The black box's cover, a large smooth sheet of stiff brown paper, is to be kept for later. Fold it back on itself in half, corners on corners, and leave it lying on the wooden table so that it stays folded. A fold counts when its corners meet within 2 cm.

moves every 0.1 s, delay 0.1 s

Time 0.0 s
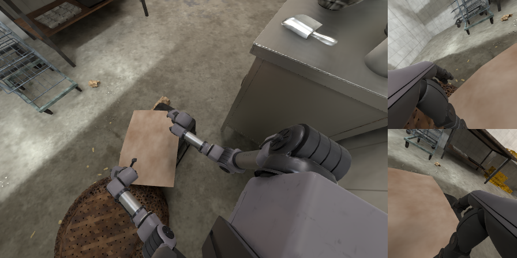C567 R463704349491600501441493581096t515488623i526605624m505606625r484606622l460602603e541651273 L391714268493599509599508488096t515512623i526395624m505394625r484394622l460398603e470645199 E445567

hold
B501501497
B503504491
B506509481
B509514471
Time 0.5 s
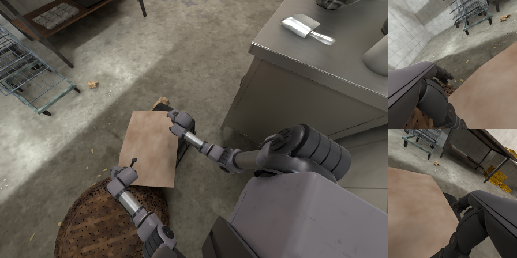C567 R463704349491600501441493581096t515488623i526605624m505606625r484606622l460602603e540651273 L391714268493599509599508488096t515512623i526395624m505394625r484394622l460398603e470645199 E445567

B511518462
B514521453
B517524446
B519528440
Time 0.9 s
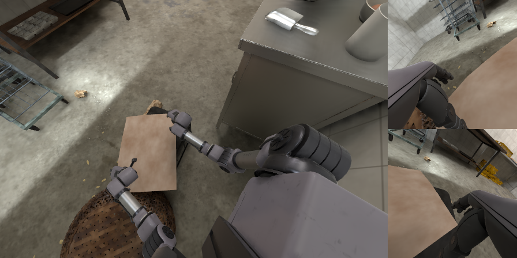C567 R463704348491600501441493581096t515488623i526605624m505606625r484606622l460602603e541651274 L391714268493599509599508488096t515512623i526395624m505394625r484394622l460398603e472645198 E445567

B521531432
B523532428
B525534425
B525535422
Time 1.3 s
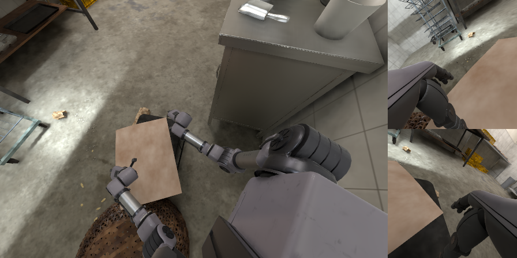C567 R463704348490600501441494581096t515488623i526605624m505606625r484606622l460602603e541651274 L391714267493599509599508488096t515512623i526395624m505394625r484394622l460398603e472645198 E445567

B525535420
B526536419
B527536419
B525535423
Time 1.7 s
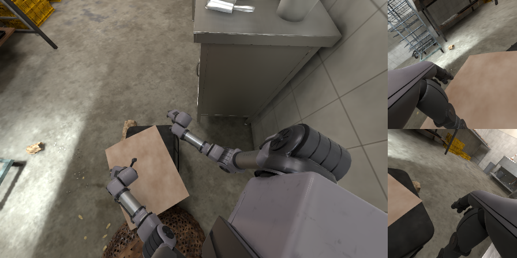C567 R463704349491600501441493581096t515488623i526605624m505606625r484606622l460602603e541651274 L391714268493599509599508488096t515512623i526395624m505394625r484394622l460398603e472645198 E445567

B524534424
B523532428
B521529434
B519527441
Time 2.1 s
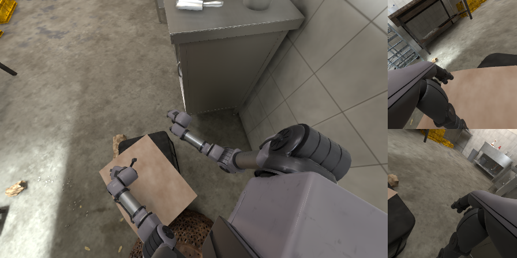C567 R463704348490600501441493581096t515488623i526605624m505606625r484606622l460602603e541651274 L391714268493599509599508488096t515512623i526395624m505394625r484394622l460398603e472645198 E445567

B517524447
B514521455
B511517463
B508513471
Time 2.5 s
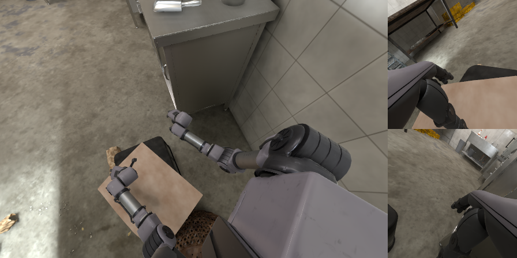C567 R463704349490600501441493581096t515488623i526605624m505606625r484606622l460602603e541651274 L391714268493599509599508488096t515512623i526395624m505394625r484394622l460398603e471645199 E445567

B506509480
B503504491
hold
hold
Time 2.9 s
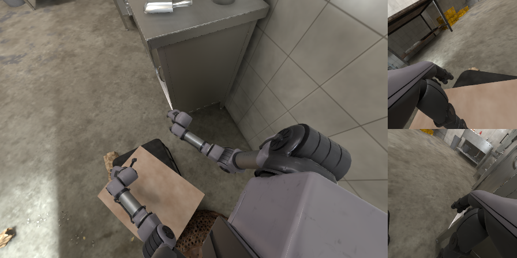C567 R463704349491600501441493581096t515488623i526605624m505606625r484606622l460602603e541651273 L391714268493599509599508488096t515512623i526395624m505394625r484394622l460398603e470645199 E445567

hold
hold
hold
hold
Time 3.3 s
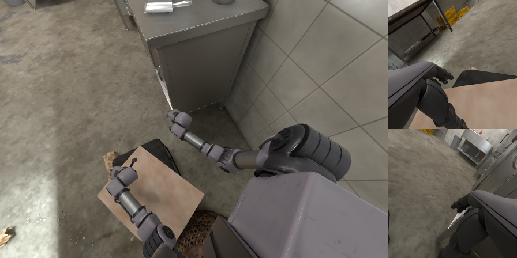C567 R463704349491600501441493581096t515488623i526605624m505606625r484606622l460602603e541651273 L391714268493599509599508488096t515512623i526395624m505394625r484394622l460398603e470645199 E445567

hold
hold
R498505493498495499500 L499503480499495506500t500498501i500502501m500502500r500502500l500501501
R496509486496490498500 L497505460497489512500t500495501i499505501m500506500r501506500l501504502
R496510481496488498500 L498504450497488514500t500492501i499508501m500509500r501509500l501506503
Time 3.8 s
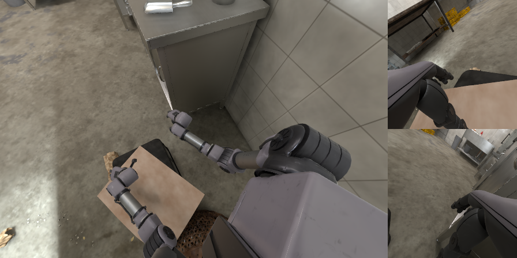C567 R462705348491600500439495579096t515488623i526605624m505606625r484606622l460602603e541651273 L390714265489599508599511491096t515512623i526395625m505394625r484394622l460398603e472646197 E445567

R495510480496487499500 L498501449498488516500t500493501m500505500r500505500l501506503
R494509481495487499500 L499496451498489517500t500494500i500504500m500505500r500505500
R493508483495487500500 L501492453498490517500t500497501i500501500m500501500l500501501
R492507482496486501500 L504488451498491517500t500489501i500505501m500504500r500503500l500501501
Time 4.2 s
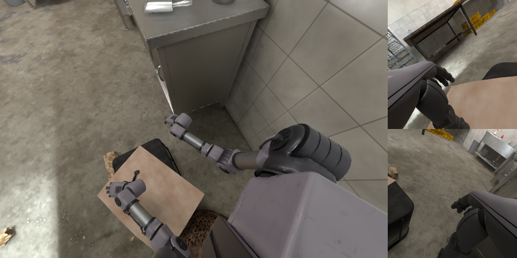C567 R460709339494600492425501566096t515488623i526605624m505606625r484606622l460602603e540650272 L389714243467594501594533507085t515503625i525403626m505402625r485402622l462405607e484651188 E445567

R492507479496486501500 L507486450499492518500t500499500i500501500m500502500
R492506476496485502500 L510483448499493519500t500495500i500502500
R491504476497484503500 L513481450498495519500t500505499i500498499l500499500
R490503477497484505500 L517480453498498518500i500499499
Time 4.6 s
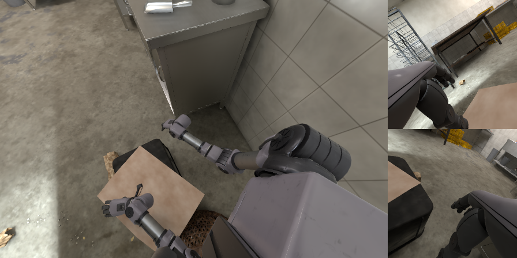C567 R457712330495599485412503548096t515488623i526605624m505606625r484606622l460602603e539650272 L391708221444583495581556517077t515498625i525406626m505405625r485405622l462406607e498652177 E445567

R489502477497484505500 L521479456498500517500
R489500476498483506500 L526478457498502517500l500501500
R488499475498483508500 L529480461497504515500
R488498475498483509500 L533483465496507513500
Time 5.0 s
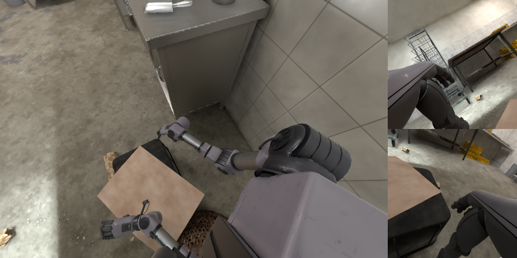C567 R452713319492598480403497525096t515488623i526605624m505606625r484606622l460602603e538650271 L399698202425566493564575515081t515501624i525405625m505405625r485405622l462407608e513650165 E445567

R488496475499483509500 L536485470496509511500
R487493476499484511500 L539488475496511508500
R487492476500485512500 L542492479496512506500
R487491477500486512500 L546497483496514503500
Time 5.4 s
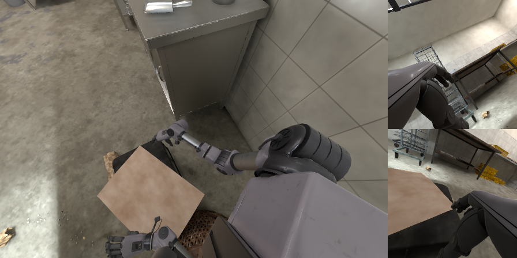C567 R446711308484596476401483500096t515488623i526605624m505606625r484606622l460602603e537650271 L414691189415553500553585503081t515501624i525405625m505405625r485405622l463410609e529643155 E445567

R488490477500486513500 L549502486495516499500
R488489479501487514500 L550505489495516496500
R488488480501488514500 L552508491496517494500
R489487481501489513500 L552510493496516492500
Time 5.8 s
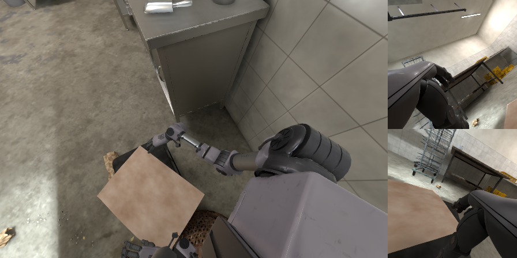C567 R441706298471592472409465479096t515488623i526605624m505606625r484606622l460602603e536650270 L435691183418555515553584485081t515501624i525405625m505405625r485405622l463410609e543632147 E445567

R489487483501490513500 L552511494496515490500
R491487485502491513500 L551511494497514489500
R491487486502492513500 L552512494497514487500
R492487486501493513500 L552511494497513487500
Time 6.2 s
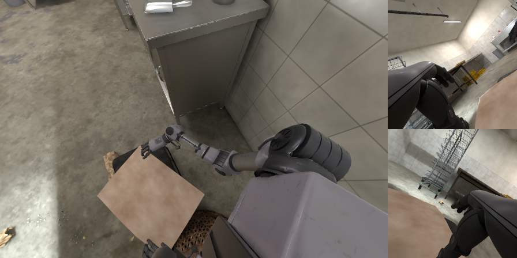C567 R436701290458585469421449465096t515488623i526605624m505606625r484606622l460602603e535650270 L458696181431567529559574468081t515501624i525405625m505405625r485405622l463410609e553621142 E445567

R493488488501494511500 L547509494497511488500
R495492494501497507500 L529506496498507492500
L509502499
hold
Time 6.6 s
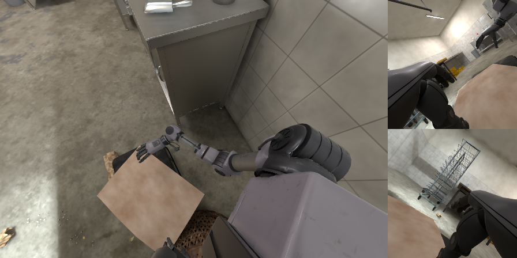C567 R432695285448579467434438458096t515488623i526605624m505606625r484606622l460602603e534649270 L477700179449578535564562455081t515501624i525405625m505405625r485405622l463410609e558611138 E445567

hold
hold
hold
R501501499
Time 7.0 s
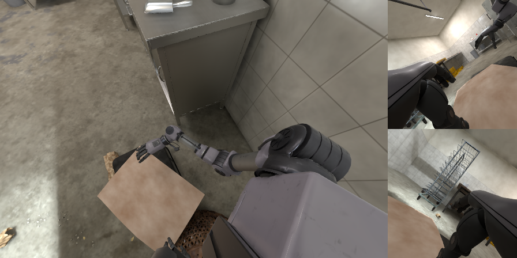C567 R432695286448579467434438458096t515488623i526605624m505606625r484606622l460602603e535650270 L477700179449578535564562455081t515501624i525405625m505405625r485405622l463410609e558611138 E445567

hold
hold
hold
Rt516508501i500501500m500487501r501492501l502492504
Rt517516502i499494501m500485501r501486503l502489505
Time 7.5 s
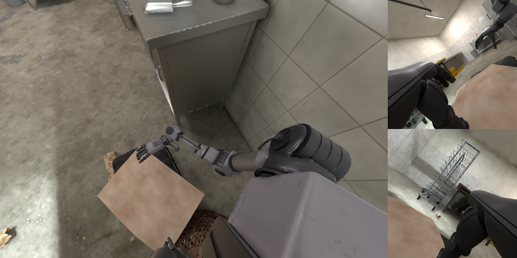C567 R432696285448579467434438458096t515488623i526605624m505606625r484606622l460602603e535650270 L477700179449578535564562455081t515501624i525405625m505405625r485405622l463410609e558612138 E445567

Rt517518502m500486501r501486502l502489505
Rt515520498i500498500m500486499r501486501l503488504
Rt514516497m500488499r501489500l503488503
Rt513511496r501490499l503488503
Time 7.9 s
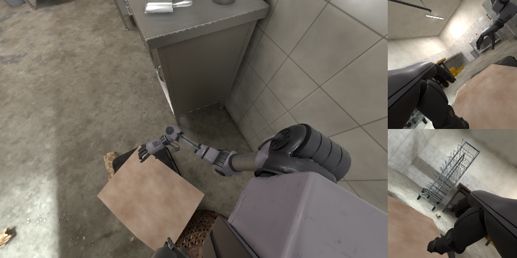C567 R432696285448579467434438458071t536507625i525596627m505589626r485590624l463589609e535650270 L477700179449578535564562455081t515501624i525405625m505405625r485405622l463410609e558612138 E445567

Rt513505496r501493499l503488502
Rt513502496r500495498l502491501
Rt513501495r500496498l501497500
Rt512502495l500499500
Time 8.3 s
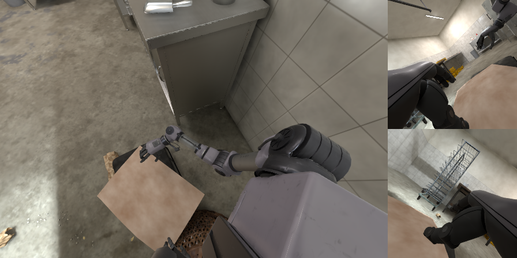C567 R432696285448579467434438458056t554518620i525597627m505581625r486579623l466573612e535650270 L477700179449578535564562455081t515501624i525405625m505405625r485405622l463410609e558612138 E445567

Rt512502494l501497500
Rt512502494
Rt511502493l500498500
Rt511502493l500499499
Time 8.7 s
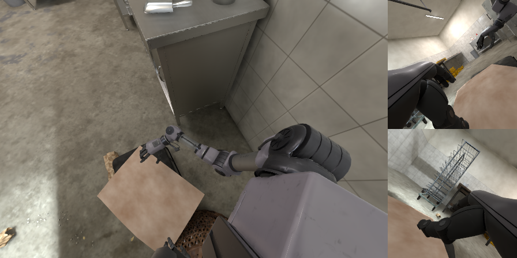C567 R432696285448579467434438458054t569520613i525597627m505580625r487577621l467570612e535650270 L477700179449578535564562455081t515501624i525405625m505405625r485405622l463410609e558612138 E445567

Rt511503492
Rt510503492l500498499
Rt510503492l501495499
Rt510504491l501494499
